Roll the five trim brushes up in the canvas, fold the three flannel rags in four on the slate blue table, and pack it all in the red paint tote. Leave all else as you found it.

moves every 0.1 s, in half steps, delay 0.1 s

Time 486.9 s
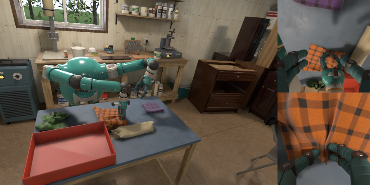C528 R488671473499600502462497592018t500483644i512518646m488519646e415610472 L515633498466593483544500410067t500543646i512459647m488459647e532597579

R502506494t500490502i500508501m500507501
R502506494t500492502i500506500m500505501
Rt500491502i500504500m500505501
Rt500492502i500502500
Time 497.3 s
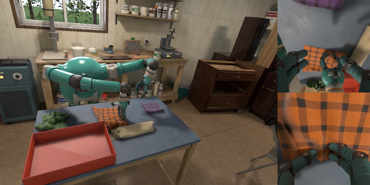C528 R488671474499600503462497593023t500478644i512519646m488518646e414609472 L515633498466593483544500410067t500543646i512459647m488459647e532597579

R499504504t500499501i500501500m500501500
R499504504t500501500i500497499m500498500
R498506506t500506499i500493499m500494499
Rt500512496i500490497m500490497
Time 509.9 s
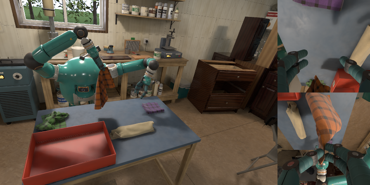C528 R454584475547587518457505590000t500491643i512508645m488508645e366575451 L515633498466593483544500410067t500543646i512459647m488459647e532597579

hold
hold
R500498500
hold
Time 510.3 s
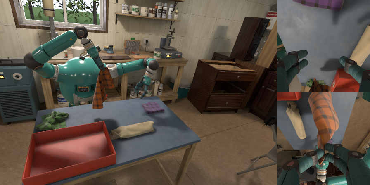C528 R454584475547587518457505590000t500491643i512508645m488508645e366575451 L515633498466593483543500410067t500543646i512459647m488459647e532597579

hold
hold
hold
hold
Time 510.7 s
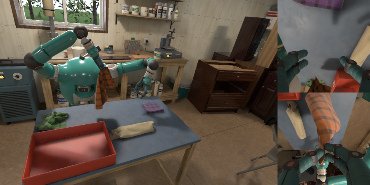C528 R454584475547587518457505590000t500491643i512508645m488508645e366575451 L515633498466593483544500410067t500543646i512459647m488459647e532597579

hold
hold
hold
hold
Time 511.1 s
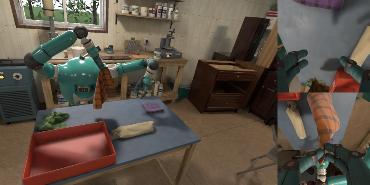C528 R454584475547587518457505590000t500491643i512508645m488508645e366574451 L515633498466593483544500410067t500543646i512459647m488459647e532597579

hold
R500500497500496500500 L495496496499502504500
R500500497500494500500 L488490493498504509500
R499500494500490500500 L480484489497506513500
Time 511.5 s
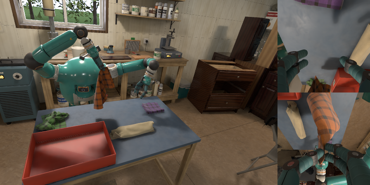C528 R454584475547587519455505589000t500491643i512508645m488508645e367575451 L515632497464592483543500410067t500543646i512459647m488459647e532597579

R499500494500486500500 L477480487496508518500
R499500492500484500500 L474480485495510519500
R499500492500486500500 L474480485495508519500
R499502492500486500500 L474480485495508519500
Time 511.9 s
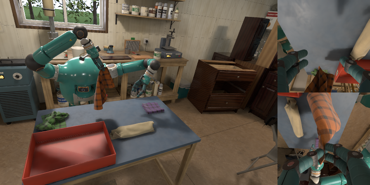C528 R454584473544587524446505584000t500491643i512508645m488508645e368577451 L509627494451585483536503407067t500543646i512459647m488459647e533597575

R499502494500484500500 L473480486495508519500
R499500494500484500500 L474480485495508519500
R499498492500486500500i500485493 L476478486495510519500
R499500492500486500500 L474478485497510520500
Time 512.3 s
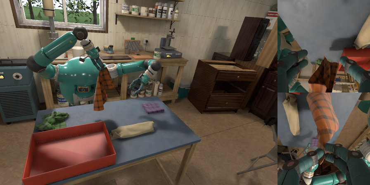C528 R454584472541587528436505577000t500491643i512508645m488508645e370578450 L503622491438577484529504405067t500543646i512459647m488459647e533598571

R501500493500486500500e506500502 L474480485497508520500
R501500493500486500500 L473480486495508519500
R499500494500486500500 L473478486495508519500e500498484
R498500493500484500500 L474480485495508519500
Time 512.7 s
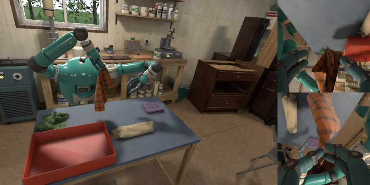C528 R454584470539586532430505571000t500491643i512508645m488508645e372578451 L497618488428568486524504403067t500543646i512459647m488459647e534599568

R499500492500484500500 L474480485495508519500
R501500493500486500500 L474480485495508519500
R501500493500486500500 L473480486495510519500
R499500492500486500500 L473480486495508519500
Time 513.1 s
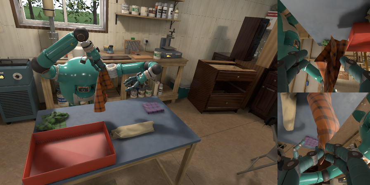C528 R453584469535586536422505562000t500491643i512508645m488508645e374579451 L492613485418556488517504401067t500543646i512459647m488459647e534599563

R498500493500486500500 L474480485495508519500
R499500494500486500500 L474480485497508520500
R501500493500486500500 L473480486497510520500
R501500493500484500500 L474480485495508519500
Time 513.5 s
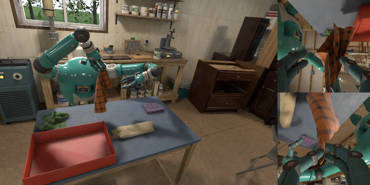C528 R453584467531586540416505554000t500491643i512508645m488508645e377579452 L486608482410544492510502400067t500543646i512459647m488459647e534601558

R499500494500484500500 L474480485496508518500
R499500494500488500500 L479484488496506515500
R499500494500492500500 L483490492497504510500
L491494495498502506500
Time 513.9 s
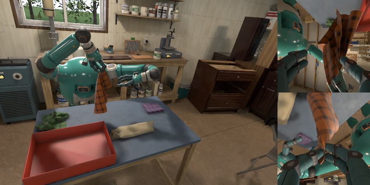C528 R453584466526586543411505544000t500491643i512508645m488508645e381579454 L480604479405532496504500400067t500543646i512459647m488459647e534604552

hold
hold
hold
hold
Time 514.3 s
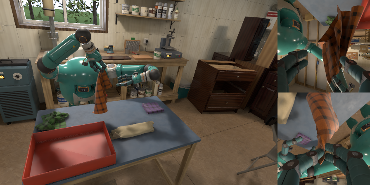C528 R453584466526586543410505544000t500491643i512508645m488508645e381579454 L480604478405531497503499400067t500543646i512459647m488459647e534604552

hold
hold
hold
hold
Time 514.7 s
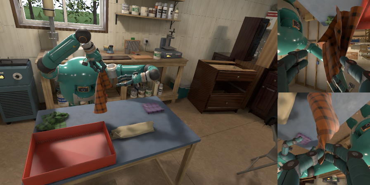C528 R453584466526586543410505544000t500491643i512508645m488508645e381579454 L480604478405531497503499400067t500543646i512459647m488459647e534604552

hold
hold
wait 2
L491502498t500499500i500501500m500501500
L481506495t500497500i500502500m500502500
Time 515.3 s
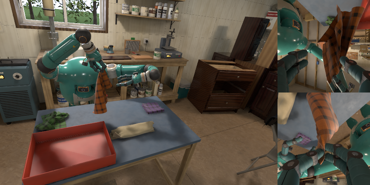C528 R453584466526586543410505544000t500491643i512508645m488508645e381579454 L480604478405531497503499400067t500543646i512459647m488459647e534604552

L469510494t500494499i500504499m500504499
L462512493t500497500i500503500m500503500e498494493
L459514493t500496500i500504500m500504500
L458514495t500489498i500509499m500509499
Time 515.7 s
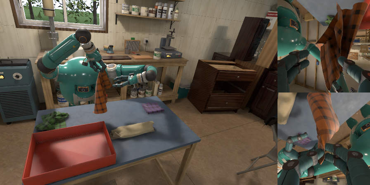C528 R453584466526586543410505544000t500491643i512508645m488508645e381579454 L472606477405531497503500400059t500538646i512462646m488463647e533603551

L457514497t500498500i500502500m500502500
L458514498t500491498i500507499m500507499
L466510498t500502501i500500501m500500501
L476508501
